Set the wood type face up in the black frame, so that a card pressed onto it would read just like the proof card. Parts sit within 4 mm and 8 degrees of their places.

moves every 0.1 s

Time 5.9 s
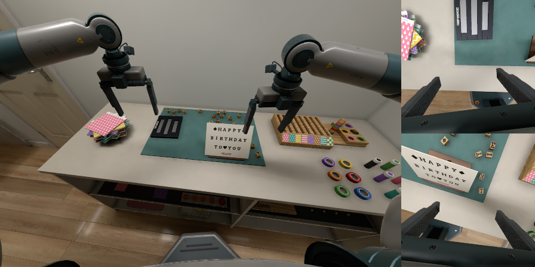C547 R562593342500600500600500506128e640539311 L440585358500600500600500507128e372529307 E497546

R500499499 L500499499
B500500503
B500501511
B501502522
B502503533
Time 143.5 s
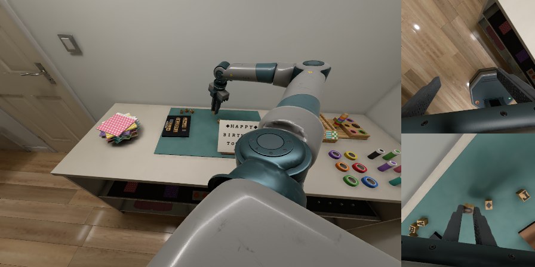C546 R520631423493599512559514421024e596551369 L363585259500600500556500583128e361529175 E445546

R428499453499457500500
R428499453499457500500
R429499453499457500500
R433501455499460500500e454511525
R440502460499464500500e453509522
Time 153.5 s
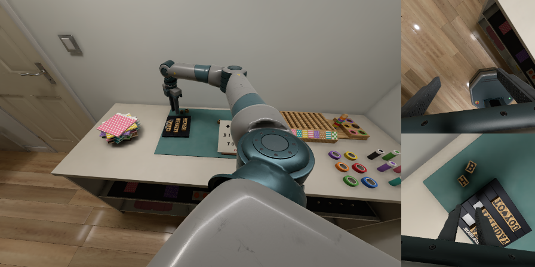C546 R461633429500600499561499421032e536562388 L364585259500600500556500583128e361529175 E445546

R517501535501554500500e490498501
R514504529501545500500
R511506522501535500500
R507506513501523500500
R504504506
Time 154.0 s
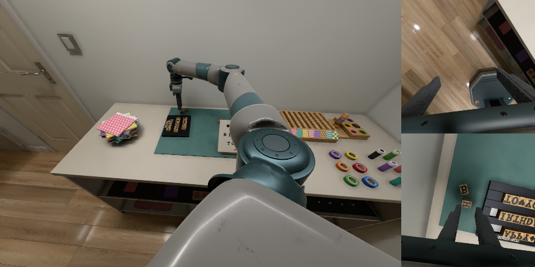C546 R467635441500600499503499400032e534561388 L364584259500600500556500583128e361528174 E445546

R502501502
hold
hold
hold
R500507498
R500515498
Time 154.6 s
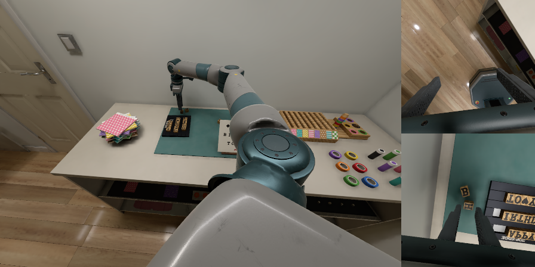C546 R467636442500600500499500400032e533562388 L364584259500600500556500583128e361528175 E445546

R500519498
R500517499
R500510499
R501504499500500500487
R500500499
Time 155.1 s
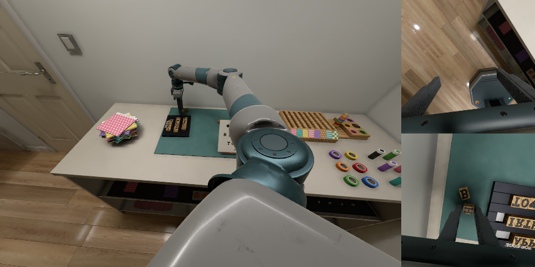C546 R467643442500600500499500400023e533564388 L364584259500600500556500583128e361528174 E445546

hold
hold
R500496498501500500494
R500486498
R500474498500501500500
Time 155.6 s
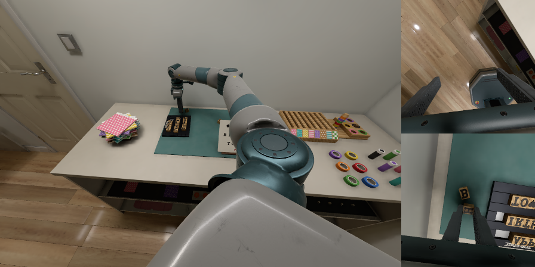C546 R467641442500600501499501400023e533564388 L364585259500600500556500583128e361528174 E445546

R498468494500508500500
R495469488500517500500
R491478481500531500500
R488486475500543500500
R485493470499553500500
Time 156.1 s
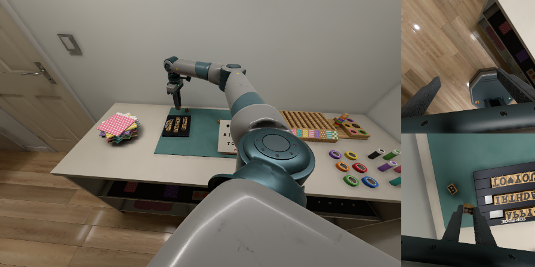C546 R464631436500600501462501407023e535560389 L364584259500600500556500583128e361528175 E445546

R484496468500558500500
R483498466500560500500
R483499466500560501500
R483501468500556501500
R485503471499551501500e493502500
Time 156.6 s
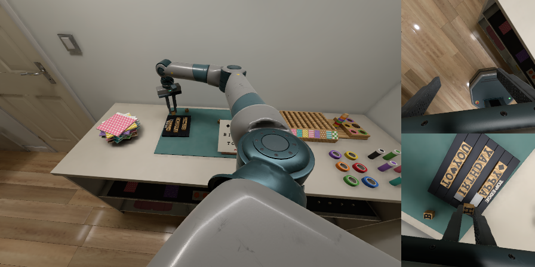C546 R456631423500600501406500467023e535562389 L364584259500600500556500583128e361528175 E445546

R488506477499541500500
R492508483499530500500
R496507489500517500500
hold
hold
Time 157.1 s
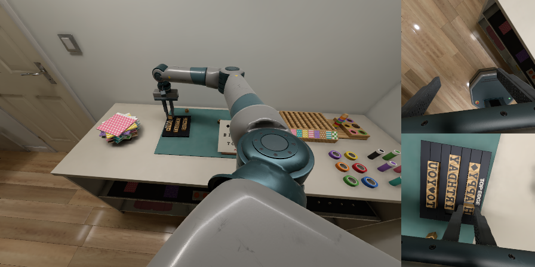C546 R454634417500600500400500500023e534563388 L364585259500600500556500583128e361529175 E445546

hold
hold
R500507499
R500515500
R500518499
R500514499
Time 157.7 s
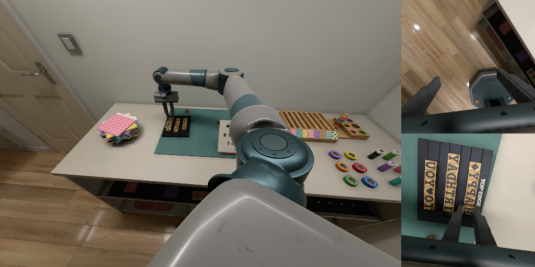C546 R454638418500600500400500500023e534565388 L364585259500600500556500583128e361529175 E445546

R500510498
R500508496
hold
hold
hold
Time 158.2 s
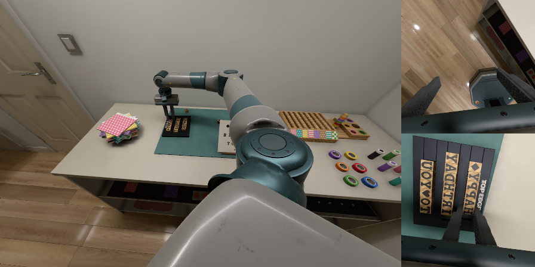C546 R454642417500600500400500500023e534566388 L364585259500600500556500583128e361529175 E445546

R500500498500501500510
R500500498500501500509
R501497499
R501487499
R503477499500499500500
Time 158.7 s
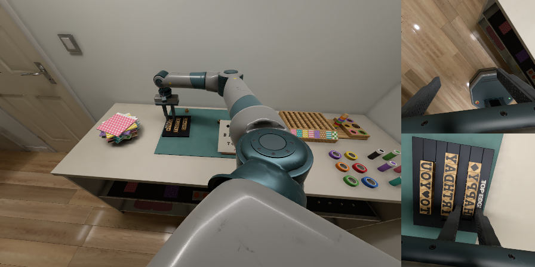C546 R454641417500600500400500501032e534566388 L364585259500600500556500583128e361529175 E445546

R512474499500496500500
R526478499500492500500
R545485499500486500500
R562490498500481500500
R575495498500477500500
